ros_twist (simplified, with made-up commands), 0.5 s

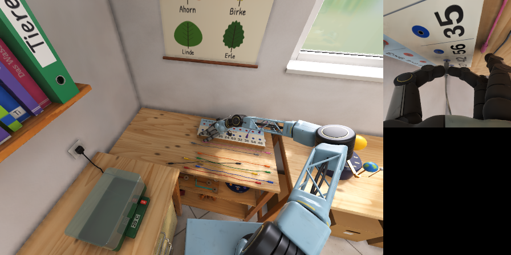R 855 113 64, 36 63 -69, -87 49 -1, 4, tips 0 -16 159, 30 95 177, 0 11 161, -30 95 176. Base. Camera 20 207 934, 70 4 -72, 5 -100 0

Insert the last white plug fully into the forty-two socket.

twist: {linear: {x: 0.000, y: 0.000, z: 0.000}, angular: {x: 0.00, y: 0.00, z: 0.00}}
gripper: {position: 0.016}
thumb: {thumb_x: 0.000, thumb_y: -0.015, thumb_z: 0.000}
index: {index_x: 0.000, index_y: 0.032, index_z: -0.018}
middle: {middle_x: 0.000, middle_y: 0.021, middle_z: 0.000}
ring: {ring_x: 0.000, ring_y: 0.030, ring_z: -0.016}
cmd_vel: {linear: {x: 0.000, y: 0.000}, angular: {z: 0.000}}
